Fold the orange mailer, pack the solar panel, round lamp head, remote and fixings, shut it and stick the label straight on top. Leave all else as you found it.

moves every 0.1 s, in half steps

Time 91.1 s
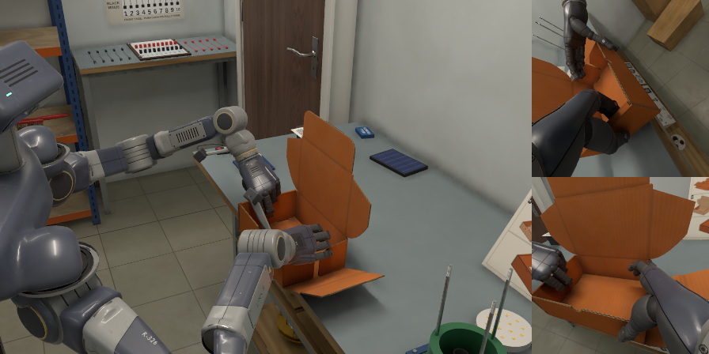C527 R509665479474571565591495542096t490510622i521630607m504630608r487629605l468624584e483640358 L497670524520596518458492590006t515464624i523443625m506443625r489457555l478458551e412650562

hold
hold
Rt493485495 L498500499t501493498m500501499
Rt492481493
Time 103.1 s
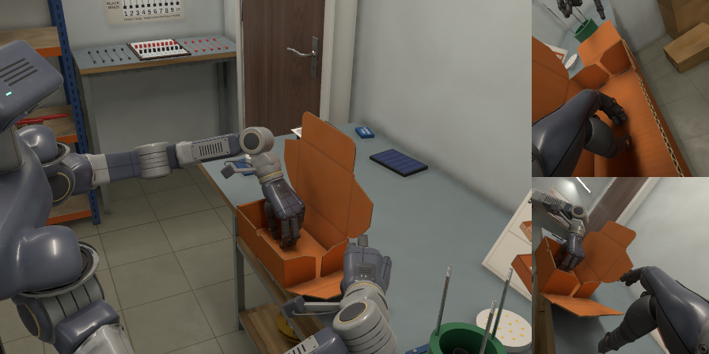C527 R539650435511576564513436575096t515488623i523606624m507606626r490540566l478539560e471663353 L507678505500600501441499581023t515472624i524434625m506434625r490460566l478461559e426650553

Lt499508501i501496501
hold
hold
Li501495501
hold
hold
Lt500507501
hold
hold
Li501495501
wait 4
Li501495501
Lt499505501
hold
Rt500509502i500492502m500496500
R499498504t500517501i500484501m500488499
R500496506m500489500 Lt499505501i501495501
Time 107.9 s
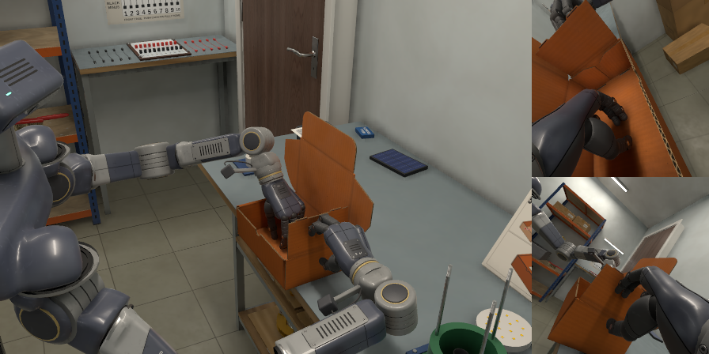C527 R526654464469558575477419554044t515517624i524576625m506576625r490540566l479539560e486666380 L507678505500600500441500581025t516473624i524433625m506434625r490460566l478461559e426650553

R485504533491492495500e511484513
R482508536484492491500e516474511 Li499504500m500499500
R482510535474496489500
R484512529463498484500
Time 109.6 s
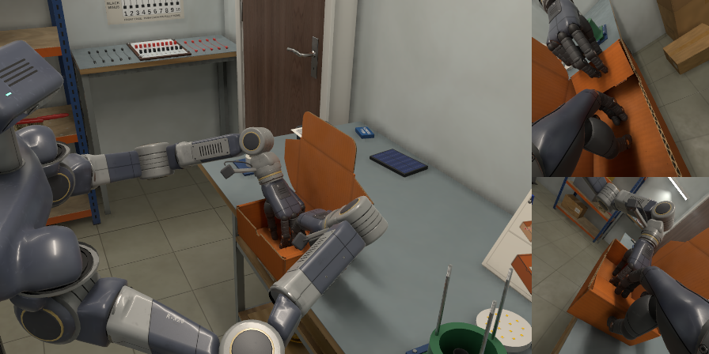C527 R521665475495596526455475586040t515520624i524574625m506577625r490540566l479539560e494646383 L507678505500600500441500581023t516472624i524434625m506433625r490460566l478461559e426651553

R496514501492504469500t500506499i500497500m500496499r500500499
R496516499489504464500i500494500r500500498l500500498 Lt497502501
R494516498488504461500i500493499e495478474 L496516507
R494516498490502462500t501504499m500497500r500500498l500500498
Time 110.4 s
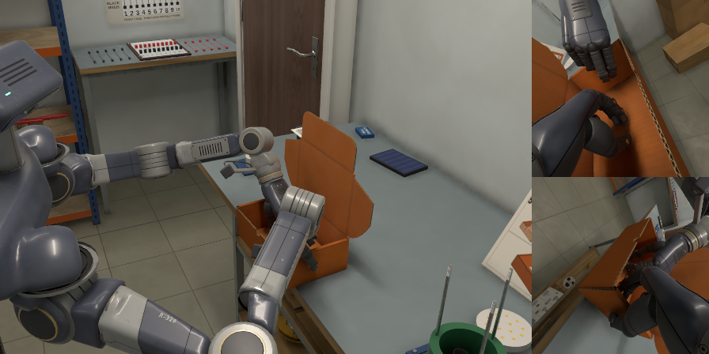C527 R521671473545589512454512588027t516528624i524569625m506571624r490540563l478539557e492639375 L507678505500600501441499581020t516470624i523437625m506434625r490460566l478461559e426650553

R498504499499500496500t500505499 Lt496506501
R500500500t500506499i500495500m500496500 Lt496507501i500498500
Rt501508498i500494499m500496499r500500499l500500499
R503500497t501508498i500493498m500496499 Lt496507501i500498501m500499501
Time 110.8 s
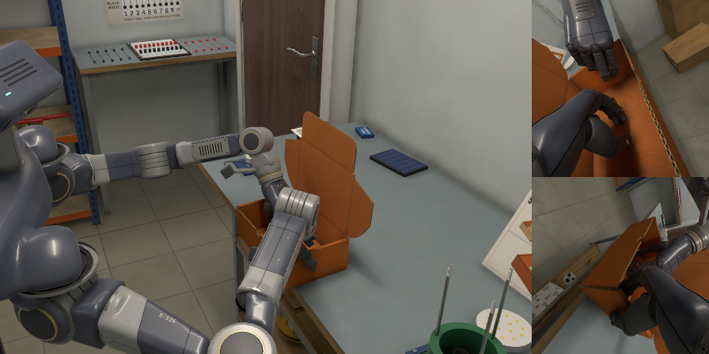C527 R521671473547588511454513588022t515530623i524568626m506566624r490541563l479539557e492639374 L507678505500600501441499581021t516471624i523435625m506435625r490460566l478461559e426650553

R504500493t501510498i499491498m500496499r500500499l500501499 Lt496507501
R504500493509500505500i499490498m500496499r500500499 Lt496508501
R505498491518500509500t500510497e489528480 Lm500498501
R505498491522500510500t501511496i499488497m499494498r500501499l500500499e485532477 Li501498500
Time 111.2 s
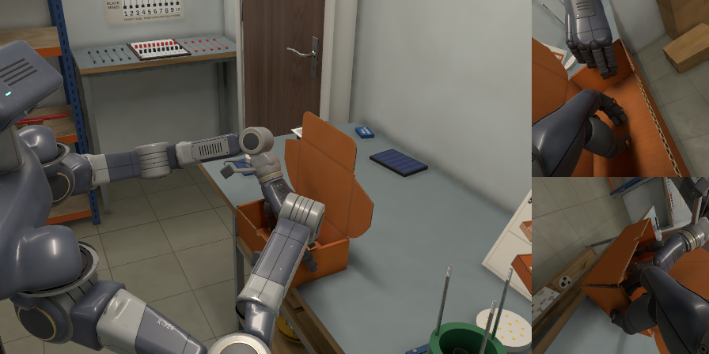C527 R521671472543588518453505588018t515533623i524568626m507565624r490541561l479540556e490643372 L507678505500600500441499581022t515472624i523435625m506434625r490460566l478461559e426650553

R504498493522500510500t501512496i499486496m499493497 Lt497508501
R504496493522500512500m499492497r500501499
R504496493522502512500t502512496i498486496m500491497
Rt502513496i497485496r500500499l500500499 Li501498501
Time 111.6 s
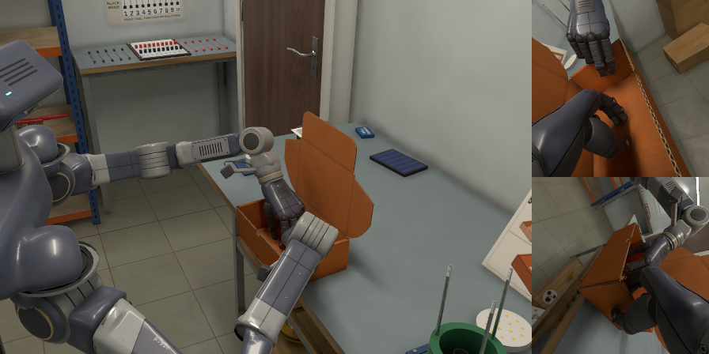C527 R522671472535588532454486588016t515535623i525567626m506565624r490542560l478540555e487652368 L507678505500600501441499581023t515472624i524434625m506434625r490460566l478461559e426650553

R503498497504500501500t503514495m500490496
Rt503515495m499489496r500500499 Lt497509501
Rt503516494i498485495 Lm500498501
Rt503517494i498484495m499488495r500500499l501501499 Li500498500
Rt503518494m500488495
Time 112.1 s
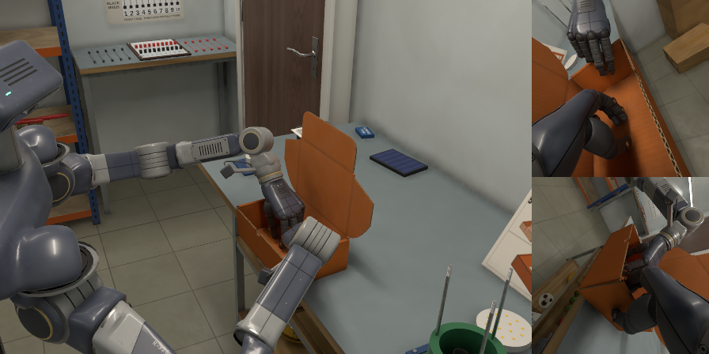C527 R522670472535587534454485587016t515535623i524566626m506565625r490542559l478540554e487653368 L507677505500600501441499581025t514474624i524434625m506434625r490460566l478461559e426650553

Rt504519493i498483495r499501499 Lt499507500m500497500
Rt504520492i497483494m500487494l500500499 Lt499506501
R500500500500500500500 Li500498501
Rt504522491i497481493m499486494r500500499
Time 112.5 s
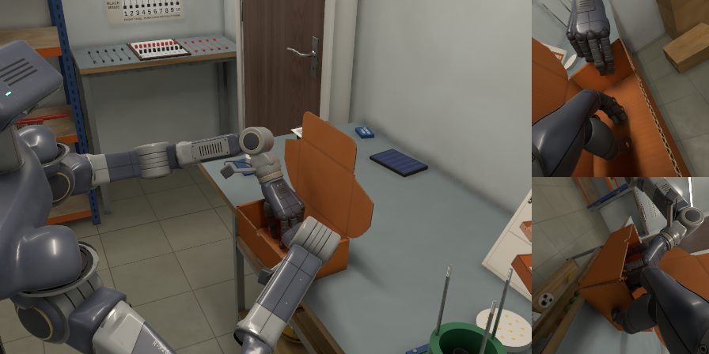C527 R522670472535587534454485587015t515535623i523566626m506565624r490542558l478541553e487653368 L507678505500600501441499581026t514474624i524433625m506432625r490460566l478461559e426650553

hold
Rt505524489m499485493r500500499 Lt500505501m500500501
R500500500
Rt505526489i497480493r500501499l500501499 Lt500504501i499498501m500501501
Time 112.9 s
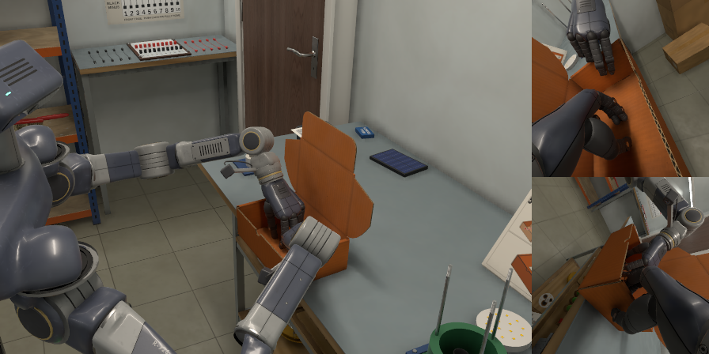C527 R522670472535587534454485587015t515535623i524565625m506564624r490542558l478541552e487653368 L507677505500600501441499581026t514474624i524434625m506432625r490460566l478461559e426650553

Rt505527488i497480492m500484492
Lt501504501
Rt505526489i497481493m499485493r500500499 Lt501503501m501501500
Rt502513495i499491497m499493497 Li500497500
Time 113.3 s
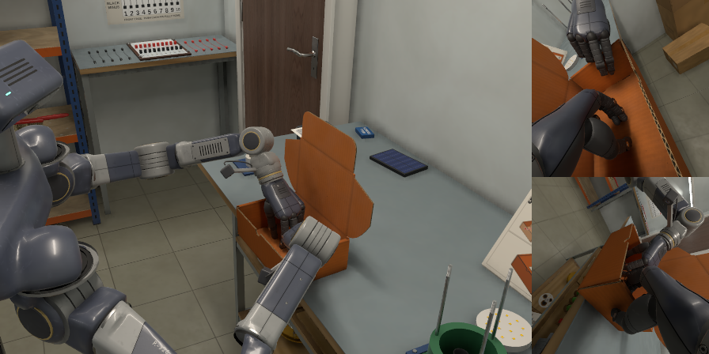C527 R522670472535587534454485587014t515535623i524565625m507564624r490543557l478542551e487653368 L507677505500600501441500581026t514474625i523434626m506432626r490460566l478461559e426650553

Rt499500500i500501500m499501500r500500501
Rt500498500i500503500m500502500r500500501 Lt501503500m500501500
Rt500498500m500502500 Lt501502500m499502500
R497500503491500495500i500501500 Li501499500
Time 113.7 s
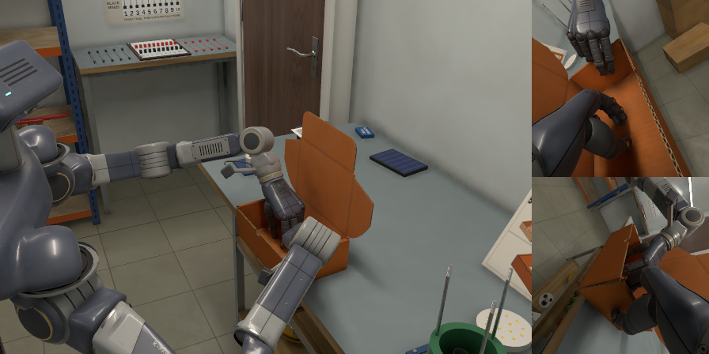C527 R522670472535587534454485587019t515533623i524568625m506567624r490543557l478542551e487653368 L507678505500600501441499581026t514474625i523433625m507433625r490460566l478461559e426650553

R496500507478500488500
R495502511469500483500
R494502513465500482500 Lt501501500
R495502509475500487500
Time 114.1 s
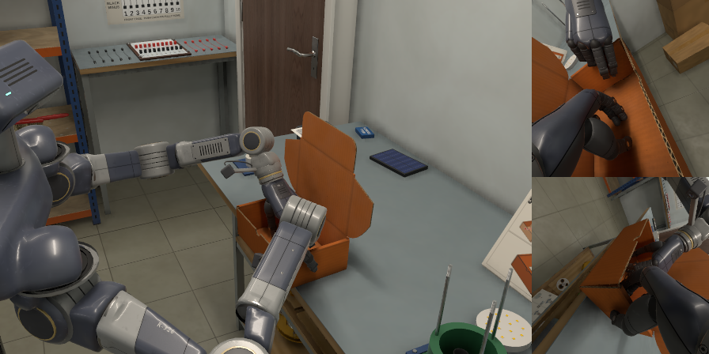C527 R521671473545588515453508588022t515531623i524569625m506567624r490543557l478542551e491642373 L507678505500600501441499581026t515474624i524433625m506434625r490460566l478461559e426650553

R496500505489500493500t500497501m500502501r500497509l501497508
Rt500502500i500497499m500500501r500497508e501492502 Lt501500501i500500501
Rt500507498i499496499m500497499r500499503l501499504
R500500500t500509498r500500497l501500497 Lm500499500
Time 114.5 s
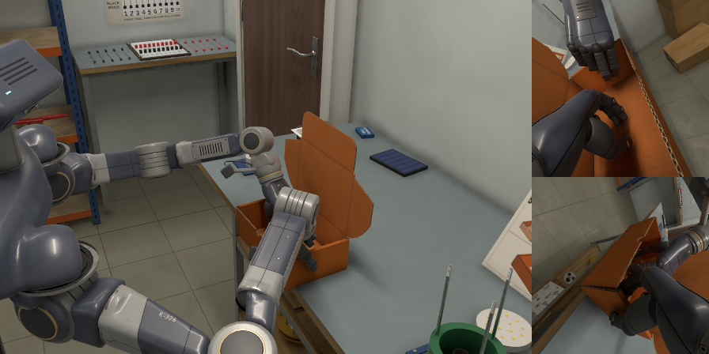C527 R521671473547587511454514588023t515530624i524568625m506566625r490540564l479539558e492639374 L507677505500600501441499581025t515474625i524433626m506434625r490460566l478461559e426650553

Rt501518494i499492498m500493497r500500497l501500497 Lt501500500i500501500
Rt503528489i498486496m499489496r500500497l500500498 Lt501500500
Rt504532486i498483495m499488495r500500497l500501498 Lt501499500
Rm499487495
